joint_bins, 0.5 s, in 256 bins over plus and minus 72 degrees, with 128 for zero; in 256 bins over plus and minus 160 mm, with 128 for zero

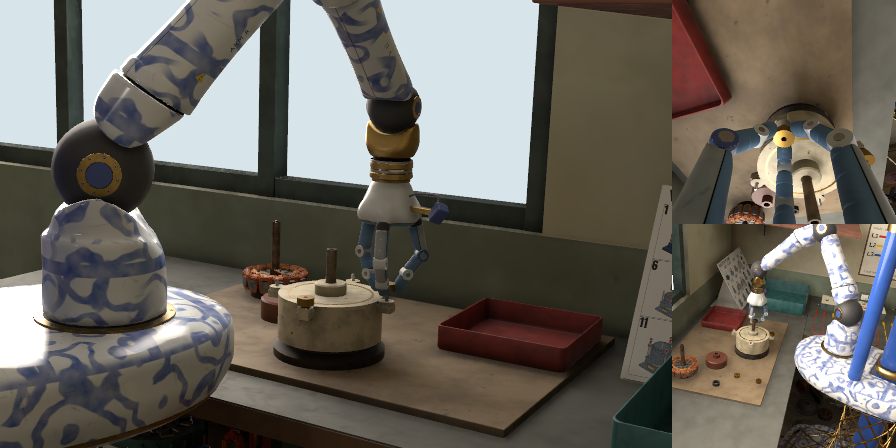R joints 29 34 38 111 -29 45 -132, 491 8 127, 0 0 -100, -92 39 0, 18, tips 0 -17 146, 15 8 146, -14 9 146. Torso joints 557. Base. Camera -406 -1039 473, 60 78 -19, 80 -60 3

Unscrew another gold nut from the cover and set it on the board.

129 128 129 128 128 129 124 7 128 125 130 132 131 131 123 129 131 128 128 128 128
